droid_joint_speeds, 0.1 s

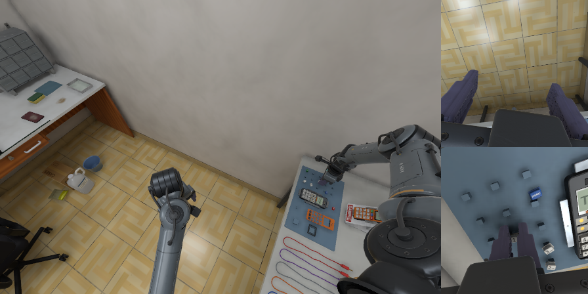R joints 33 77 -111 58 -13 21 -101, 150 -726 829, 0 0 -100, -19 98 0, 12. L joints 28 -13 -46 85 28 -115 21, 456 -81 1074, 0 0 -100, 0 -100 0, 94. Torso joints 607. Base. Camera 213 -49 1730, 43 -39 -82, -68 -74 0

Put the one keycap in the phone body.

[0.07, 0.11, 0.01, 0.15, -0.08, -0.05, -0.06, 0.90, 0.00, 0.00, 0.00, 0.00, 0.00, 0.00, 0.00, 0.00, 0.000, 0.000, 0.000, 0.00]
